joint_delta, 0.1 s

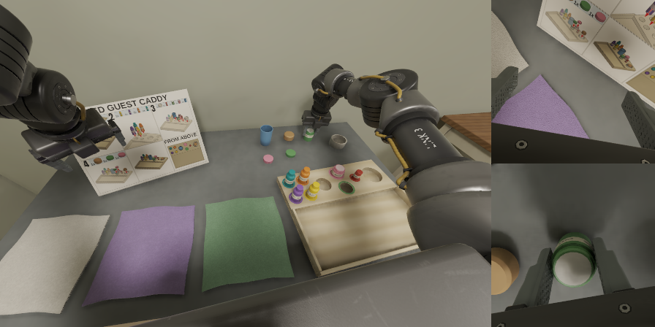R joints 95 27 -126 39 -62 23 -56, 705 -450 36, 17 -5 -98, -25 -97 0, 40. L joints 142 27 -125 131 -75 8 -142, 482 285 264, 40 28 -87, 57 -82 0, 110. Torso joints 660. Base. Head -11 49. Camera 127 -16 553, 65 -13 -75, -20 -98 0

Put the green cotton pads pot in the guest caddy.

R503500500501497501500493 B500500500
